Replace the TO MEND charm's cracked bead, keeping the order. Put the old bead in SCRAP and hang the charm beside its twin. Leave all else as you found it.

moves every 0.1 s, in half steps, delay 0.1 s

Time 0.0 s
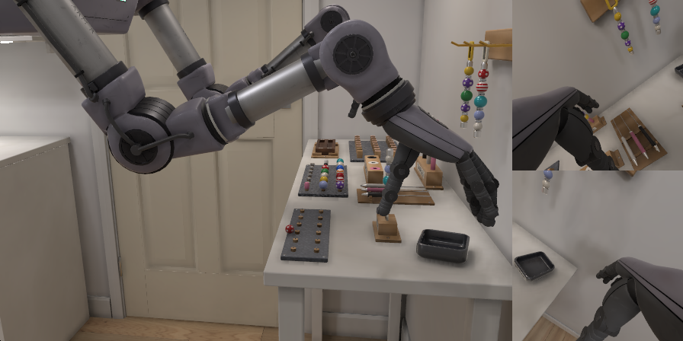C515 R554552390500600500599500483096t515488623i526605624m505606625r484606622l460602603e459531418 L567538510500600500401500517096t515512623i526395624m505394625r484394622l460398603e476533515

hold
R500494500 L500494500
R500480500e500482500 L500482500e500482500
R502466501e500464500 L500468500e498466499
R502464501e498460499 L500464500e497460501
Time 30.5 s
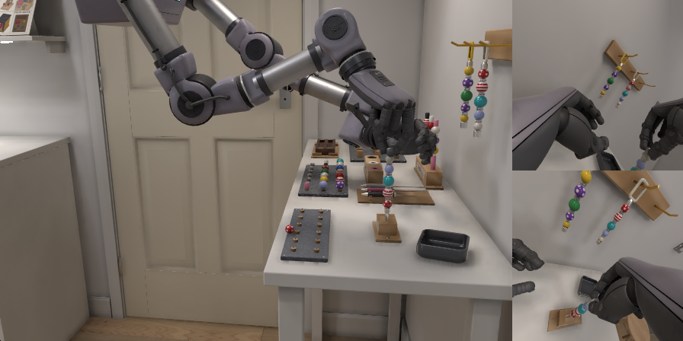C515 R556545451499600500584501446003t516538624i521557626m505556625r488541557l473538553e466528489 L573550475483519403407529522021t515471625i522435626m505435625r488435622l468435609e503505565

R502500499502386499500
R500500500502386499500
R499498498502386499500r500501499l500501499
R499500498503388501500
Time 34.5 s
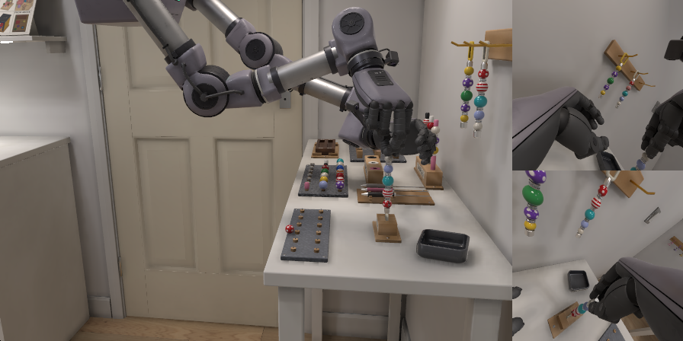C515 R557545451499600501554501416003t515537624i521556627m505555625r489540558l473539553e471525495 L573549475483519403407529522021t515471625i522435626m505435625r488435622l468435609e503505565

R499500498499388498500l500501498
R499500498500386500500r500501499
R499498498502388499500
R500500500503388501500
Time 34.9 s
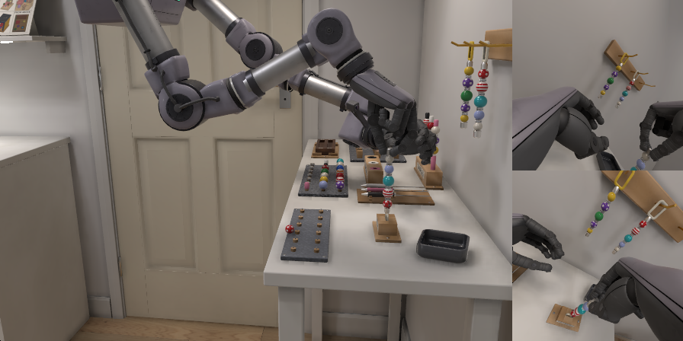C515 R556545451499600499598501482003t515537625i521555626m505555625r488542556l472540551e463528479 L573550475483519403407529522021t515471625i522435626m505435625r488435622l468435609e503505565

R502500499503386501500r500501499l500501499
R502500499503386501500
R499498498503386501500
R499498498503388501500
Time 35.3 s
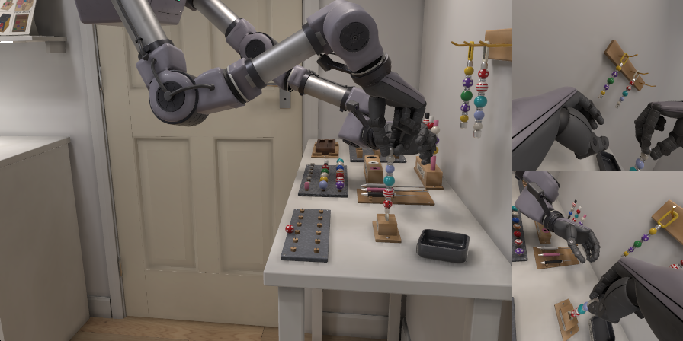C515 R556545451499600498579501562003t515537625i521555626m505555625r488543556l472540551e467521460 L573550475483519403407529522021t515471625i522435626m505435625r488435622l468435609e503505565

R501500497503388501500
R502498499503392501500t501510497i499493498m500497499
R501498502503436501500t500504499i500497499m500499500
R499498503503492501500t500499500i500500499m500501500
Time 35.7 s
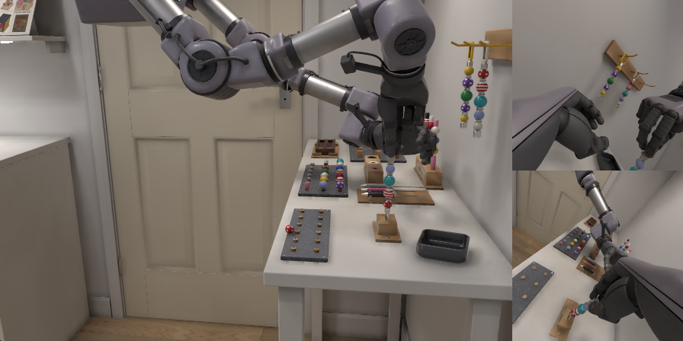C515 R557545451501600499521500598004t515537625i521556627m505556625r488543556l472540551e482509458 L574549475483519403407530522021t515471625i522435626m505435625r488435622l468435609e503506565

R496500500501546502500i500501500
R497500499499588503500
R498502501500606500500t500500499i500501500m500501500
R499502503502610499500t500498500i500502500m500503500
